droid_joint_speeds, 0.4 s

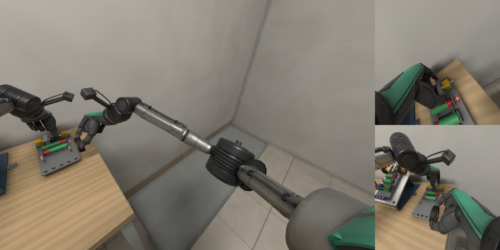R joints 74 5 -56 65 74 -53 33, 603 175 937, -30 64 -71, 91 42 0, 27, tips 14 17 124, 15 74 125, 6 46 62, -10 43 56, -22 41 51. L joints 89 35 -75 60 49 -69 52, 728 300 892, 0 1 -100, -91 -42 -1, 26, tips 15 -19 124, 15 -76 126, 6 -44 74, -10 -40 66, -21 -39 59. Torso joints 200. Base. Head -20 26. Camera 166 -32 1264, 75 -31 -58, -34 -94 6

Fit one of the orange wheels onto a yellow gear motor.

[0.00, 0.00, 0.00, 0.00, 0.00, 0.00, 0.00, 0.87, 0.000, 0.000, 0.000, 0.000, 0.000, 0.000, 0.000, 0.000, 0.000, 0.000, 0.000, 0.000, 0.000, 0.000, 0.000, 0.00, 0.00, 0.00, 0.00, 0.00, 0.00, 0.00, 0.91, 0.005, -0.061, -0.015, 0.007, 0.056, -0.015, 0.000, 0.000, -0.007, 0.000, 0.000, -0.006, -0.002, 0.000, -0.008, 0.000, 0.000, 0.000, 0.000, 0.00, 0.00]
